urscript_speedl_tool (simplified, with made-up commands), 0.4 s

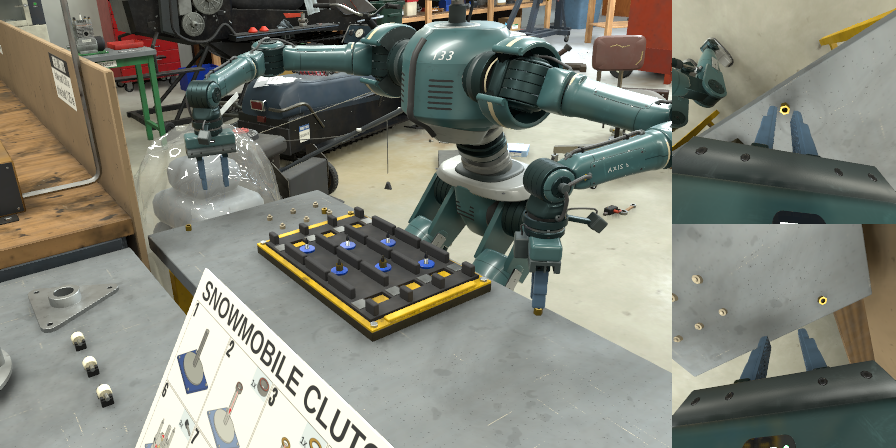R -309 483 1381, 0 100 0, -95 0 -32, 39. L 318 551 915, 0 100 -1, -21 -1 -98, 21. Base. Camera 585, -2 40 92, 100 5 0

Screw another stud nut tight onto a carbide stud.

right: speedl(in_tool([0.000, 0.000, 0.000, 0.00, 0.00, 0.00]), a=5)
right: rq_move(164)
left: speedl(in_tool([0.004, 0.001, 0.022, 0.01, -0.01, -0.03]), a=5)
left: rq_move(207)
set_base([0.000, 0.000, 0.000])
